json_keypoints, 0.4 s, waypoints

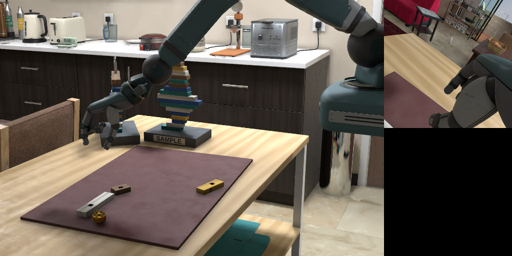R 642 396 147, 7 32 -94, 96 23 15, 24, tips 15 19 124, 15 74 125, 7 43 74. Base. Camera -113 1377 526, 43 -86 -27, -90 -44 -1
{"arm": {"points": [633.8, 356.8, 259.8, 620.5, 390.8, 143.4, 662.9, 400.8, 149.8], "thumb": [14.9, 19.5, 124.4], "index": [15.0, 73.7, 125.0], "middle": [6.6, 43.4, 73.7]}, "base": [0.0, 0.0, 0.000]}

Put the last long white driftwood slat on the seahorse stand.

{"arm": {"points": [603.5, 423.8, 154.9, 577.9, 488.5, 54.6, 621.9, 491.1, 54.8], "thumb": [14.8, 19.6, 124.4], "middle": [6.6, 43.8, 73.4]}, "base": [-0.1, 0.0, 0.000]}
